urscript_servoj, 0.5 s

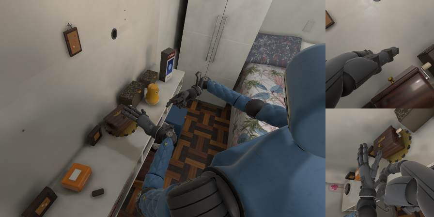R joints 60 13 -46 46 -67 84 -154, 533 -19 218, -74 68 -5, 59 61 -52, 0, tips 35 77 95, 30 110 120, 6 40 65, -13 38 59. L joints 25 10 -45 85 -64 -78 86, 595 201 107, 63 44 -64, -53 -37 -77, 50, tips 82 -78 86, 33 -140 100, 6 -149 105, -21 -138 103. Torso joints 432. Camera -24 395 823, 64 -36 -68, -42 -90 9
servoj([1.0468, 0.2285, -0.8020, 0.7995, -1.1713, 1.4694, -2.6903]) # right
rq_move(255) # right
set_thumb([0.035, 0.077, 0.095]) # right
set_index([0.030, 0.110, 0.120]) # right
set_middle([0.006, 0.040, 0.065]) # right
set_ring([-0.013, 0.038, 0.059]) # right
servoj([0.4310, 0.1727, -0.7815, 1.4776, -1.1209, -1.3545, 1.4944]) # left
rq_move(123) # left
set_thumb([0.082, -0.078, 0.086]) # left
set_index([0.033, -0.140, 0.100]) # left
set_middle([0.006, -0.149, 0.105]) # left
set_ring([-0.021, -0.138, 0.103]) # left
set_torso([0.432])

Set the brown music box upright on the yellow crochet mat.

set_thumb([0.036, 0.077, 0.095]) # right
set_index([0.029, 0.110, 0.121]) # right
rq_move(255) # left
set_thumb([0.050, -0.084, 0.093]) # left
set_index([0.030, -0.117, 0.117]) # left
set_middle([0.006, -0.048, 0.102]) # left
set_ring([-0.014, -0.058, 0.111]) # left
